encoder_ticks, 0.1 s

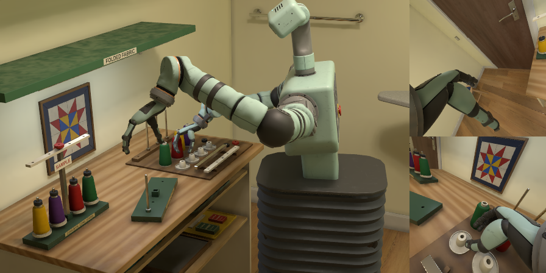R joints 24 59 -25 104 75 -51 56, 511 -253 70, 1 50 -87, 100 -1 0, 30, tips 12 18 105, 17 61 105, 4 61 105. L joints -9 103 42 104 114 -115 97, 409 522 394, 0 0 -100, -71 -71 0, 81, tips 13 10 103, 18 -89 104, 3 -90 105. Torso joints 244. Base. Camera -64 1917 948, 21 -92 -34, -98 -21 -3
2319,2718,1758,3231,2896,1464,2681,30,12,18,105,17,61,105,4,61,105,1947,3216,2527,3226,3347,742,3148,81,13,10,103,18,-89,104,3,-90,105,244,0,0,2048

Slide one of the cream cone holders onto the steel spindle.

2320,2693,1747,3219,2868,1469,2682,31,12,18,105,17,61,105,4,60,106,1947,3217,2526,3226,3347,743,3148,81,13,10,103,18,-89,104,3,-90,105,244,0,0,2048
